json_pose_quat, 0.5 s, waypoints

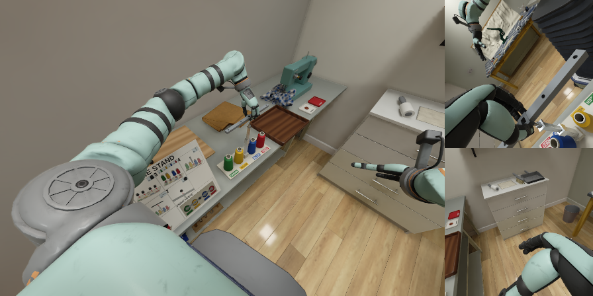R 470 -169 339, 45 59 -67, 49 -79 -36, 81, tips 13 -10 103, 18 89 104, 3 90 105. L 575 226 292, 11 0 -99, 28 96 3, 15, tips 14 -25 104, 19 -52 105, 4 -53 105. Base. Head 32 47. Camera 84 41 683, 55 36 -76, 53 -85 -2
{"right": {"position": [0.470, -0.169, 0.339], "rotation": [0.265, -0.896, -0.185, -0.305], "gripper": 0.081, "thumb": [0.013, -0.010, 0.103], "index": [0.018, 0.089, 0.104], "middle": [0.003, 0.090, 0.105]}, "left": {"position": [0.575, 0.226, 0.292], "rotation": [0.056, 0.140, 0.989, 0.007], "gripper": 0.015, "thumb": [0.014, -0.025, 0.104], "index": [0.019, -0.052, 0.105], "middle": [0.004, -0.053, 0.105]}, "base": [0.000, 0.000, 0.000], "head": [0.559, 0.819]}

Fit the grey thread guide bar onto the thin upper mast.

{"right": {"position": [0.470, -0.168, 0.340], "rotation": [0.266, -0.895, -0.185, -0.306]}, "left": {"position": [0.575, 0.217, 0.277], "rotation": [0.058, 0.168, 0.984, 0.006], "gripper": 0.000, "thumb": [0.016, -0.041, 0.099], "index": [0.018, -0.042, 0.102], "middle": [0.004, -0.047, 0.103]}}
